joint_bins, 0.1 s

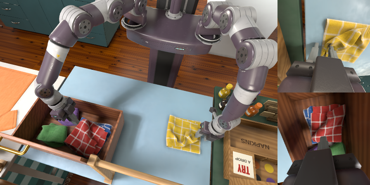R joints 23 77 -7 64 -153 -51 49, 582 -322 920, 12 33 -94, 99 -3 12, 0. L joints 18 65 14 87 28 19 -46, 451 281 823, 1 -16 -99, 0 -99 16, 36. Torso joints 811. Base. Camera 810 39 1657, -53 -14 -84, -27 96 1

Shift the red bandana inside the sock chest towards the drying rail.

128 128 128 128 128 128 128 0 131 128 128 128 122 125 130 96 128 128 128 128
